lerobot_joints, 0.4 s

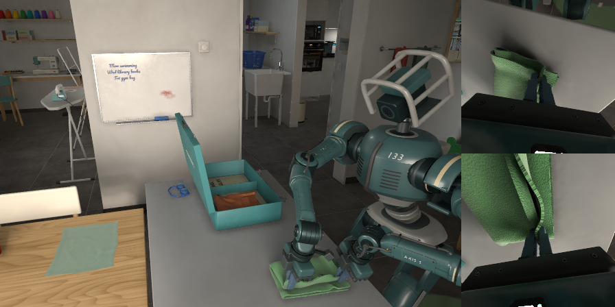R joints 88 -16 -110 45 -87 82 -107, 521 79 812, 8 -19 -98, 19 97 -17, 6. L joints 63 55 -82 125 76 -65 57, 357 122 808, 4 -38 -92, 17 91 -37, 6. Torso joints 332. Base. Camera 1034 718 1550, -41 -84 -36, -90 44 0
{"right_j1.pos": 87.7, "right_j2.pos": -16.3, "right_j3.pos": -109.8, "right_j4.pos": 44.8, "right_j5.pos": -87.1, "right_j6.pos": 82.3, "right_j7.pos": -107.4, "right_grip.pos": 6, "left_j1.pos": 63.4, "left_j2.pos": 55.5, "left_j3.pos": -82.0, "left_j4.pos": 124.5, "left_j5.pos": 76.3, "left_j6.pos": -65.2, "left_j7.pos": 57.4, "left_grip.pos": 6, "t1.pos": 331.7, "forward.pos": 0.0, "left.pos": 0.0, "turn_left.pos": 0.0}

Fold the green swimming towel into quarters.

{"right_j1.pos": 87.6, "right_j2.pos": -16.4, "right_j3.pos": -109.9, "right_j4.pos": 44.7, "right_j5.pos": -87.2, "right_j6.pos": 82.1, "right_j7.pos": -107.4, "right_grip.pos": 4, "left_j1.pos": 63.4, "left_j2.pos": 55.5, "left_j3.pos": -82.0, "left_j4.pos": 124.3, "left_j5.pos": 76.8, "left_j6.pos": -65.5, "left_j7.pos": 57.1, "left_grip.pos": 40, "t1.pos": 331.4, "forward.pos": 0.0, "left.pos": 0.0, "turn_left.pos": 0.0}
